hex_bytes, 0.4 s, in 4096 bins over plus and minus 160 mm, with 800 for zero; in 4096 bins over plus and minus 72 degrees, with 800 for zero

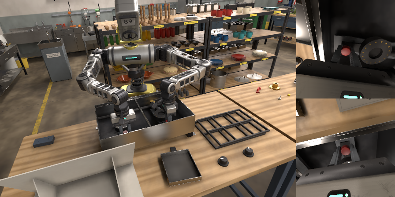R -149 588 692, 0 100 0, -94 0 -33, 26. L 70 588 768, 0 100 0, -23 0 97, 26. Base. Camera 689, -3 50 87, 100 6 0

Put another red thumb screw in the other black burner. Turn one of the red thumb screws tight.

7FF8058028067FFD15FFF7FF8018017F87FDD51FFF800800800
